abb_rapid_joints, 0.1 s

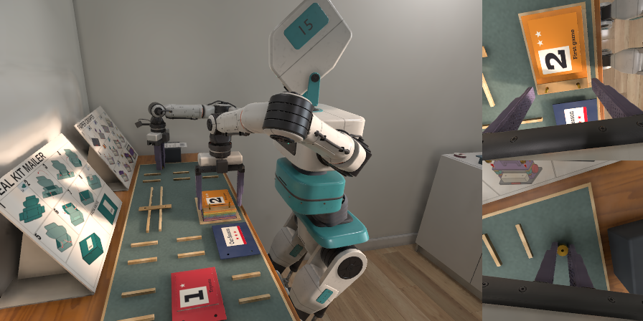R joints 89 40 -82 57 -94 95 -141, 591 -362 24, 0 0 -100, -38 -92 0, 21. L joints 121 29 -113 113 -67 74 167, 386 98 66, 0 0 -100, -100 -2 0, 115. Torso joints 306. Base. Camera 503 885 505, -21 -91 -35, -98 21 3
T_ROB_R: MoveAbsJ [88.8,40.4,-82.4,57.0,-94.4,95.3,-141.2], vmax, fine, tool0;
T_ROB_R: g_MoveTo 20.5;
T_ROB_L: MoveAbsJ [120.9,29.0,-112.7,113.0,-67.2,74.4,166.8], vmax, fine, tool0;
T_ROB_L: g_MoveTo 114.6;
Set_torso [305.8];
Set_base [0.0,0.0,0.0];

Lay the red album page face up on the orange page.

T_ROB_R: g_MoveTo 12.7;
T_ROB_L: MoveAbsJ [122.7,30.8,-111.4,112.0,-65.0,77.2,164.5], vmax, fine, tool0;
T_ROB_L: g_MoveTo 95.6;
